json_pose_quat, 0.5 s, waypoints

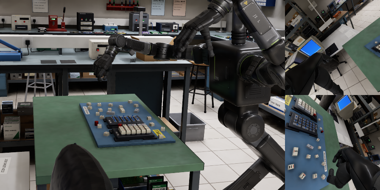R 567 -347 150, 18 -14 -97, 61 79 0, 11, tips 17 28 107, 18 66 108, 6 44 74, -10 40 66, -21 39 60. L 420 442 413, 0 0 -100, -100 0 0, 96, tips 15 12 123, 21 -106 124, 4 -106 125, -13 -107 122, -28 -104 102. Base. Camera 909 1575 589, -27 -93 -25, -96 27 4
{"right": {"position": [0.567, -0.347, 0.150], "rotation": [0.107, 0.321, 0.940, -0.035], "gripper": 0.011, "thumb": [0.017, 0.028, 0.107], "index": [0.018, 0.066, 0.108], "middle": [0.006, 0.044, 0.074], "ring": [-0.010, 0.040, 0.066], "little": [-0.021, 0.039, 0.060]}, "left": {"position": [0.420, 0.442, 0.413], "rotation": [0.001, 0.707, -0.707, -0.001], "gripper": 0.096, "thumb": [0.015, 0.012, 0.123], "index": [0.021, -0.106, 0.124], "middle": [0.004, -0.106, 0.125], "ring": [-0.013, -0.107, 0.122], "little": [-0.028, -0.104, 0.102]}, "base": [0.000, 0.000, 0.000]}

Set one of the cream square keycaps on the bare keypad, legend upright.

{"right": {"position": [0.533, -0.282, 0.115], "rotation": [-0.002, 0.103, 0.995, 0.000], "index": [0.017, 0.067, 0.108], "ring": [-0.010, 0.041, 0.066]}, "left": {"position": [0.419, 0.442, 0.412]}}
